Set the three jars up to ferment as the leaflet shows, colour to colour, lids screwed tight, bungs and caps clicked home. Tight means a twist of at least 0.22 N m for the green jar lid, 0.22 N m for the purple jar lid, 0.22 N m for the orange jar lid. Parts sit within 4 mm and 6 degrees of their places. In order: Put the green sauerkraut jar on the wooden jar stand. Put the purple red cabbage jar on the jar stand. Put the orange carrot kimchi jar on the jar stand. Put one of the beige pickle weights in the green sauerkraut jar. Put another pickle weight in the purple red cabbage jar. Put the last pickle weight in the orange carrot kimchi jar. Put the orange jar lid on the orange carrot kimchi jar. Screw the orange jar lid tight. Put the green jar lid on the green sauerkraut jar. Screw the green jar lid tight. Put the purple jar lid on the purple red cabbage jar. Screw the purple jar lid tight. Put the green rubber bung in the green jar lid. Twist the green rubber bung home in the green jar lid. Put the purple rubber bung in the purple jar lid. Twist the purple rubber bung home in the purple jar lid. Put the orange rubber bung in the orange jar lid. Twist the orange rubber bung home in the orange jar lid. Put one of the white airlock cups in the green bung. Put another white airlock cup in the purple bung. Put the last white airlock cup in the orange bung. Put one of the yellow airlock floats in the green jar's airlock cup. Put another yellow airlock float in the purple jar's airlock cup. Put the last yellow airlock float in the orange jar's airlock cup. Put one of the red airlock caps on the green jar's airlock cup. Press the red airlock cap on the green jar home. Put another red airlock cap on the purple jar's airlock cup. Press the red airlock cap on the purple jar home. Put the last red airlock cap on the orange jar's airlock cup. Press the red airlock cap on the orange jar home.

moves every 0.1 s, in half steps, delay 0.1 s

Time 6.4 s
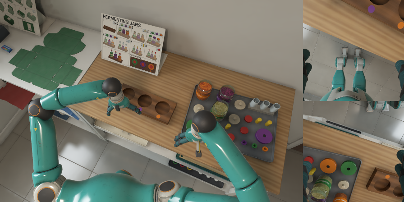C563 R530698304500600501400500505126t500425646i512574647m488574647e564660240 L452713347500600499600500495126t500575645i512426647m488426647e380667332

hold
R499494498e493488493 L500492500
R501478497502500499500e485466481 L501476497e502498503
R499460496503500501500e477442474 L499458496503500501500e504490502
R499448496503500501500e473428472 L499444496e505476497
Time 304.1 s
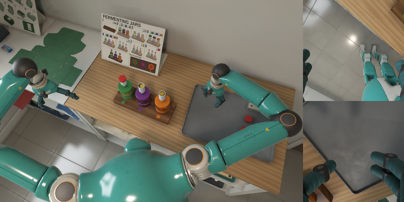C563 R568731366502600498565497424053t500464646i512534647m488534647e604659301 L386682348500600499598500519126t500575645i512426647m488426647e346649292

R592532444500506500500
R589532442500506500500
R589530441500506500500e501484429
R589530441500506500500e499488434
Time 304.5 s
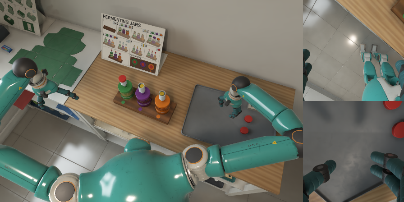C563 R587738354502600498561497421053t500464646i512534647m488534647e604655285 L386682348500600499598500519126t500575645i512426647m488426647e346649292

R587530441500506500500
R581530442500506500500
R569524450502506499500
R550518462499504498500
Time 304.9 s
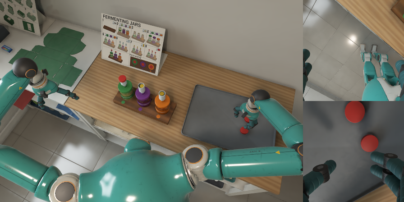C563 R605744341502600498558498419053t500464646i512534647m488534647e603652274 L386682348500600499598500519126t500575645i512426647m488426647e346649292

R532512477499502498500
R515506490
hold
hold
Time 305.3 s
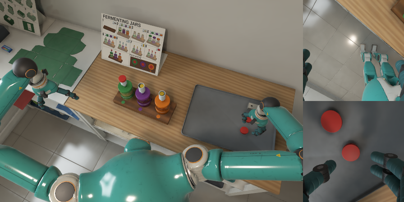C563 R611746337502600498557497418053t500464646i512534647m488534647e603651273 L386682348500600499598500519126t500575645i512426647m488426647e346649292

R500500500
R500502500m500499500
R496514501t500507499i500495499m500495499
R493526505t500503500i500498500m500498500
R493536505t500509498i500493499m500493499
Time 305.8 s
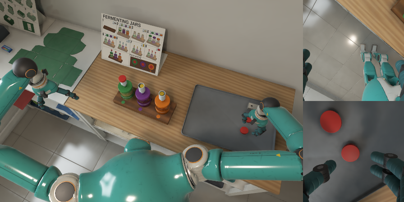C563 R611748337503600498557497418048t500467645i512532646m488532646e603652275 L386682348500600499598500519126t500575645i512426647m488426647e346649292

R495542504t500499500i500500501m500501500
R498544501
R499540498t500496501
R499532498
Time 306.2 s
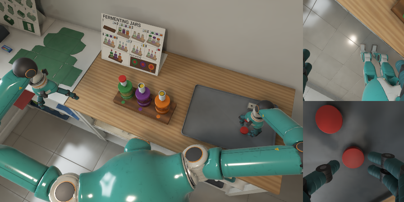C563 R610757337503600498557497418046t500468645i512531647m488531646e604653280 L386682348500600499598500519126t500575645i512426647m488426647e346649292

R500522500
R500512500
R500504500
hold
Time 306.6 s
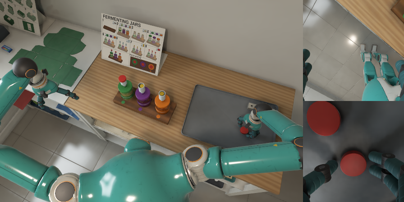C563 R610760337503600498557497418047t500467645i512531647m488532646e604654281 L386682348500600499598500519126t500575645i512426647m488426647e346649292

Rt500504500i500495499m500496500
Rt500505500i500494499
Rm500496500
Rt500505500i500495500m500496500
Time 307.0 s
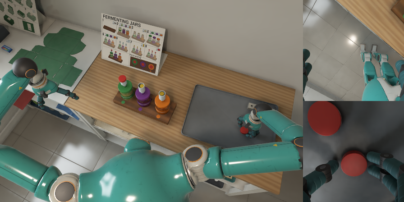C563 R610760337502600498557497418041t500470645i512526646m488529646e604654282 L386682348500600499598500519126t500575645i512426647m488426647e346649292

Rt500505500m500496500
Rt500505500m500496500
Rt500511497i500493498m500493498
Rt500523491i500483494m500484495
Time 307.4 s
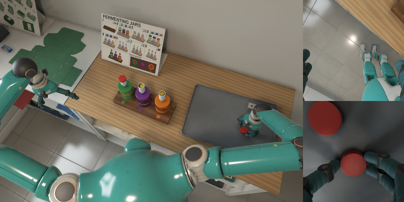C563 R610760337502600499557497418035t500472646i512524646m488525646e604654281 L386682348500600499598500519126t500575645i512426647m488426647e346649292

Rt500532485i500476490m500477491
Rt500528488i500479492m500479493
Rt500526490i500479493
Rt500525490i500480493
Rt500524491m500480494
R500496500t500523491i500481494m500481494
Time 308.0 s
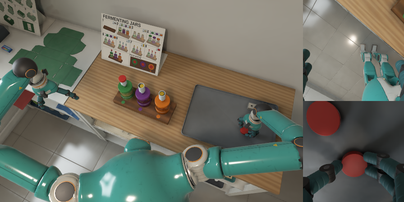C563 R610761337503600498557497418032t500475644i512523646m488525646e604654282 L386682348500600499598500519126t500575645i512426647m488426647e346649292

R500480500501500504500e499500481
R497458503504500505500t500523492e498496467
R485432510t500522492e495490464
R467416519501498502500e493488471
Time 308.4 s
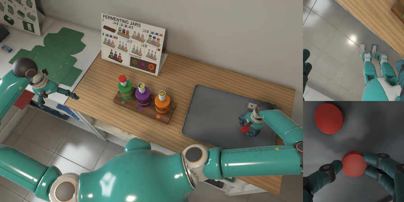C563 R609752338501600500557500418032t500475645i512522646m488524646e604653276 L386681348500600500598500519126t500575645i512426647m488426647e346649292

R443426530e497496493
R424442542498498501500i500483495m500483495
R411454549500496500500t500521493
R408460552
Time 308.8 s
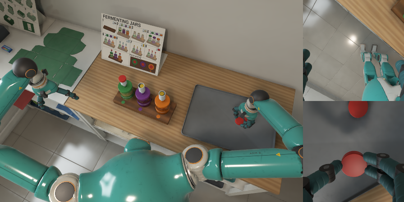C563 R594738346500600500559500419032t500475645i512523646m488524646e604653278 L386682348500600499598500519126t500575645i512426647m488426647e346649292

R408464552500498500500t500520493
R408464550498498501500
R408464550498496501500t500519494i500485495m500485496
R407462548i500486495
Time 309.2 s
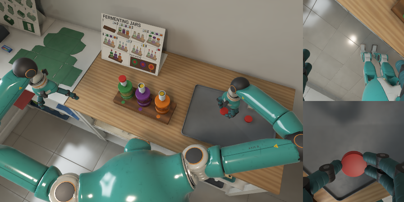C563 R574730357500600500560499420032t500474645i512522646m488524646e604656292 L386682348500600499598500519126t500575645i512426647m488426647e346649292

R406462546500498500500t500518494m500486496
R406462544i500486496
R404464541501496502500t500517494i500487496m500487496
R403464537
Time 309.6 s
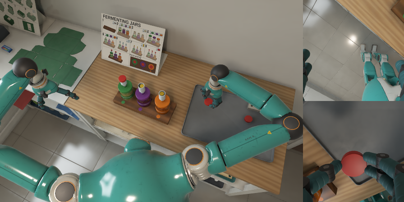C563 R553722367500600500561500421032t500474645i512522646m488524646e601661310 L386682348500600499598500519126t500575645i512426647m488426647e346649292

R402462535500496500500t500517495e459504588
R401462533
R401460531502498499500
R399464528502498499500
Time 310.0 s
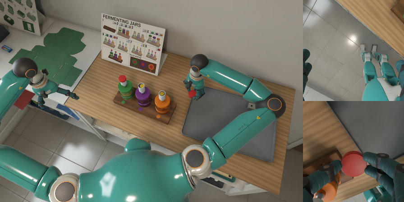C563 R532714374500600500563500422032t500474645i512522646m488524646e591661329 L386682348500600499598500519126t500575645i512426647m488426647e346649292

R399462526500496500500
R397462522
R396462520500498500500t500516495i500488496m500488497
R396464518502498499500t500515495
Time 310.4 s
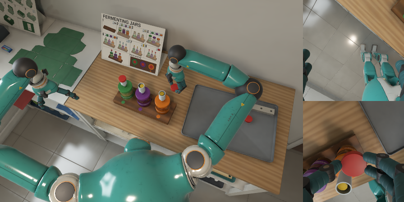C563 R510706379500600499564499424032t500474645i512522646m488524646e574660345 L386682348500600499598500519126t500575645i512426647m488426647e346649292

R398464518
R398464518501496502500i500489497e408476539
R397462516
R399468517
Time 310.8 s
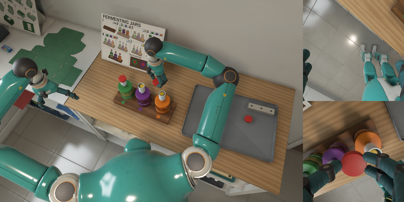C563 R488698383500600499566499425032t500474645i512522646m488524646e554656354 L386682348500600499598500519126t500575645i512426647m488426647e346649292

R413490514502498499500
R435518510
R466532506501498502500
R489532504
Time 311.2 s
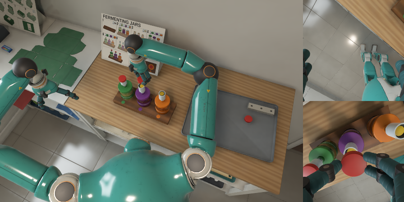C563 R473700386500600499567499426032t500474645i512522646m488524646e540656358 L386682348500600499598500519126t500575645i512426647m488426647e346649292

R500520500
hold
hold
hold
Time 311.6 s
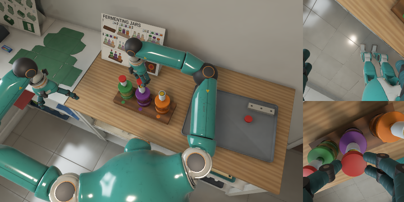C563 R473702386500600500567500426032t500474645i512522646m488524646e541658358 L386682348500600499598500519126t500575645i512426647m488426647e346649292

R499510498508500503500
R500522494514500508500
R502524493516500509500
R502520495515500511500
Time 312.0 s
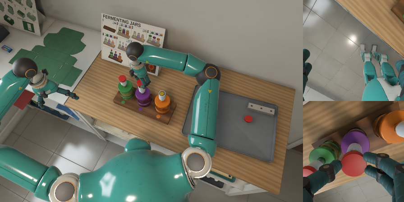C563 R473706385495600508567509426032t500474645i512522646m488524646e545659358 L386682348500600499598500519126t500575645i512426647m488426647e346649292

R503518497
R502516499
R500512500500500500500
R498510501
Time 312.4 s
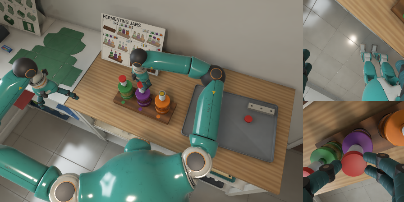C563 R473709385492599512567514427032t500474645i512522646m488524646e549661358 L386682348500600499598500519126t500575645i512426647m488426647e346649292

R501508502
R501506502
R499502503
R497502503
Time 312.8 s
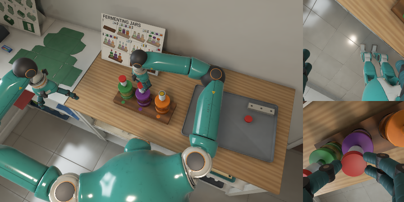C563 R473710385492599512567514427032t500474645i512522646m488524646e549661358 L386682348500600499598500519126t500575645i512426647m488426647e346649292

hold
R498504501
R498504501495500498500
R499506503490500495500
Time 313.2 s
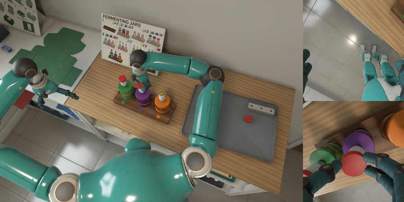C563 R473711385493599510567513426032t500474645i512522646m488524646e548662358 L386682348500600499598500519126t500575645i512426647m488426647e346649292

R499506503486500490500
R499504503484500487500
R498502501488500492500
hold
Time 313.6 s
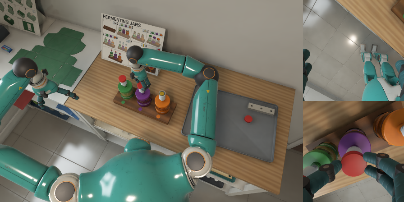C563 R472712386499600500567500426032t500474645i512522646m488524646e542662359 L386682348500600499598500519126t500575645i512426647m488426647e346649292

hold
hold
Rt500511497i500491497m500491497
Rt500504499i500497499m500497499
Rt500499500i500501500m500501500
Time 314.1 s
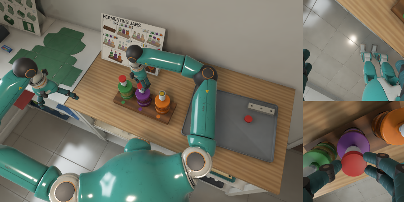C563 R473712385499600500567500426034t500473645i512523646m488525646e542663359 L386682348500600499598500519126t500575645i512426647m488426647e346649292

Rt500498500i500502500m500502500
Rt500497500i500503500m500503500
Rt500496500i500504500m500504500
Rt500495500i500507500m500505500
Rt500497500
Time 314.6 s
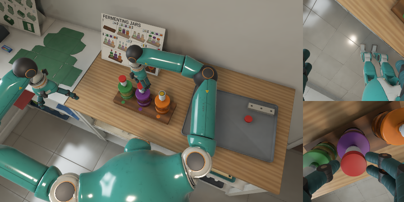C563 R473712385499600500567500426043t500469645i512527646m488529646e542663359 L386682348500600499598500519126t500575645i512426647m488426647e346649292

hold
hold
R500498500
R500488500
R501480497
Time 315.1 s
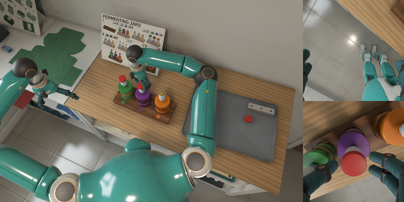C563 R473712385499600500567500426047t500467645i512531646m488531646e542662359 L386682348500600499598500519126t500575645i512426647m488426647e346649292

R512480487
R522488474
R527494469
R524500474
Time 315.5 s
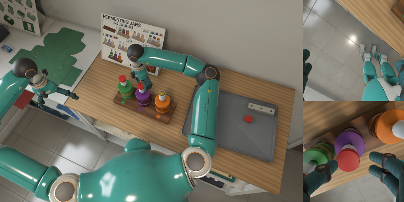C563 R476708382499600500567501426047t500467645i512532646m488531646e547660358 L386682348500600499598500519126t500575645i512426647m488426647e346649292

R513508484499500498500
R504516494
R500520500
R500522500
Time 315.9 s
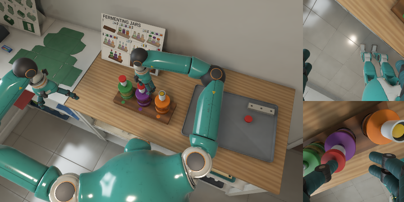C563 R478709379500600500567501426047t500468645i512532646m488531646e549661357 L386682348500600499598500519126t500575645i512426647m488426647e346649292

R502524499
R503524501
hold
R502522499t500498502
